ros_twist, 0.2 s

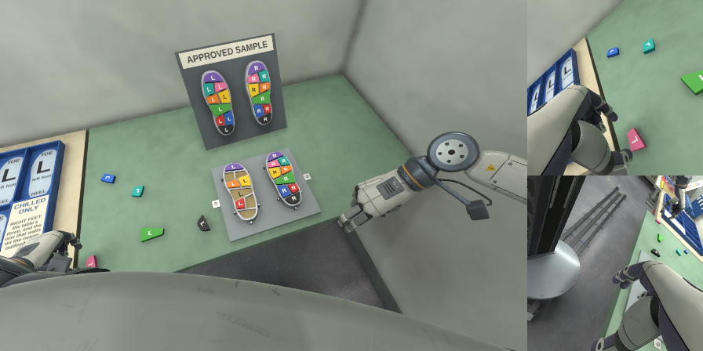R 365 -188 107, 0 1 -100, -49 87 1, 86, tips 15 -4 124, 24 98 126, 6 98 126, -10 40 66, -22 39 60. L 173 467 62, 0 0 -100, -86 -51 0, 28, tips 15 -17 124, 15 -76 126, 7 -44 75, -10 -41 66, -21 -39 60. Base. Head 10 57. Camera 118 12 626, 53 9 -84, 17 -99 0

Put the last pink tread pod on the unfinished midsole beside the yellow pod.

right_twist: {linear: {x: 0.000, y: 0.000, z: 0.000}, angular: {x: 0.00, y: 0.00, z: 0.00}}
right_gripper: {position: 0.087}
right_thumb: {thumb_x: 0.000, thumb_y: 0.000, thumb_z: 0.000}
right_index: {index_x: 0.000, index_y: 0.000, index_z: 0.000}
right_middle: {middle_x: 0.000, middle_y: 0.000, middle_z: 0.000}
right_ring: {ring_x: 0.000, ring_y: 0.000, ring_z: 0.000}
right_little: {little_x: 0.000, little_y: 0.000, little_z: 0.000}
left_twist: {linear: {x: -0.003, y: -0.003, z: 0.000}, angular: {x: 0.00, y: 0.00, z: 0.00}}
left_gripper: {position: 0.029}
left_thumb: {thumb_x: 0.000, thumb_y: 0.000, thumb_z: 0.000}
left_index: {index_x: 0.000, index_y: 0.000, index_z: 0.000}
left_middle: {middle_x: 0.000, middle_y: 0.000, middle_z: 0.000}
left_ring: {ring_x: 0.000, ring_y: 0.000, ring_z: 0.000}
left_little: {little_x: 0.000, little_y: 0.000, little_z: 0.000}
cmd_vel: {linear: {x: 0.000, y: 0.000}, angular: {z: 0.00}}
head: {pan: 0.00, tilt: 0.00}
